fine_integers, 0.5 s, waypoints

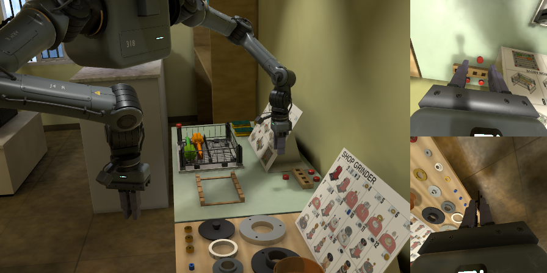R 250 -313 251, 0 0 -100, -94 -34 1, 12. L 325 479 142, 0 0 -100, -59 81 0, 46. Base. Camera 853 -933 742, -50 80 -34, 86 51 -4
25020,-31265,25088,25642,-18057,-27,1187,32506,47883,14188,-9717,29862,-38,4609,0,0,0

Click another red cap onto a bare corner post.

25032,-31267,25095,25644,-18061,-33,1187,34707,50627,8182,-9675,29869,11,4609,2,-2,0
